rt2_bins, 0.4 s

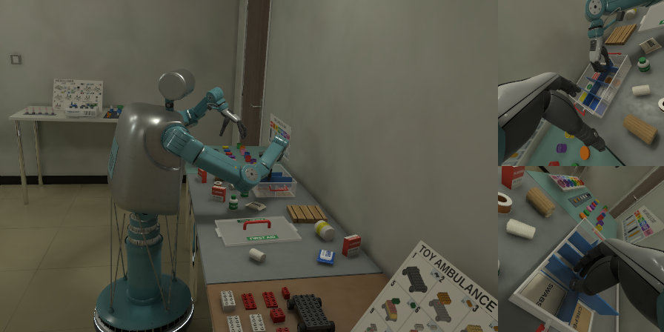R 585 -65 859, 0 -1 -100, 21 98 -1, 17, tips 15 31 125, 22 63 126, 4 62 125. L 475 159 1018, 0 0 -100, -82 57 0, 96, tips 15 12 123, 21 -106 124, 4 -106 125. Base. Camera -259 -1683 1482, 40 87 -30, 92 -40 7

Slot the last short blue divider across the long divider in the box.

0 128 128 120 128 128 128 211 128 128 128 128 128 128 128 128 128 128 128 128 128 128 128 0 128 128 128 128 128 128 128 128 128 128 128 128
